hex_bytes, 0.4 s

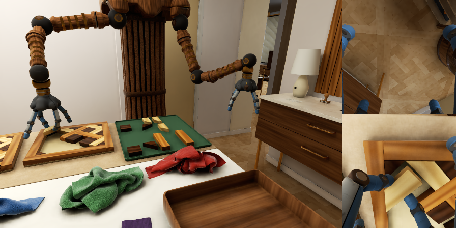R -632 403 953, 0 100 0, 92 0 -39, 34, tips 0 -26 178, 116 0 177, 0 27 178, -125 0 174. L 464 348 1192, 0 100 0, -90 0 -43, 195, tips 0 110 179, 110 0 179, 0 -110 179, -110 0 179. Base. Camera 466, 0 32 95, 100 -1 0

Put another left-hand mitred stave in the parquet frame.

8017FB88E800800800E6C800800800800800800800800800800800800800800800800800800000800800800800800800800800800800800800800800800
